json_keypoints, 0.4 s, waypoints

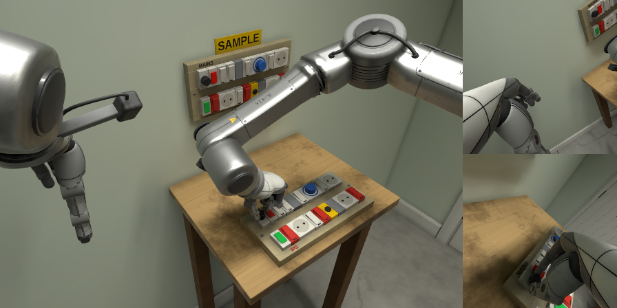R 525 27 59, 0 0 -100, 16 -99 0, 7, tips 16 33 134, 18 64 136, 7 49 68, -11 46 61. L 502 366 315, 0 0 -100, -100 0 0, 104, tips 9 10 133, 25 -112 135, 6 -113 135, -11 -113 131. Base. Camera 140 355 605, 67 -43 -60, -56 -83 -2
{"right": {"points": [524.1, 27.3, 178.6, 522.4, 40.4, 58.6, 526.8, 14.1, 58.6], "thumb": [15.7, 33.4, 134.2], "index": [17.6, 63.7, 135.6], "middle": [7.0, 48.8, 67.7], "ring": [-10.6, 45.9, 60.6]}, "left": {"points": [501.9, 365.9, 434.5, 439.8, 365.6, 314.7, 563.5, 365.8, 314.4], "thumb": [8.8, 9.9, 133.1], "index": [24.9, -112.5, 134.8], "middle": [6.5, -112.6, 135.3], "ring": [-11.4, -113.2, 131.3]}, "base": [0.0, 0.0, 0.000]}

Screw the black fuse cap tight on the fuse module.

{"right": {"points": [524.1, 28.1, 178.3, 530.1, 36.4, 58.3, 518.2, 20.3, 58.3], "thumb": [17.6, 49.9, 129.3], "index": [19.8, 48.0, 129.8], "middle": [7.0, 48.3, 67.9], "ring": [-10.6, 45.8, 60.6]}, "left": {"points": [502.7, 364.8, 434.4, 440.5, 364.5, 314.6, 564.2, 364.6, 314.2]}, "base": [0.0, 0.2, 0.000]}
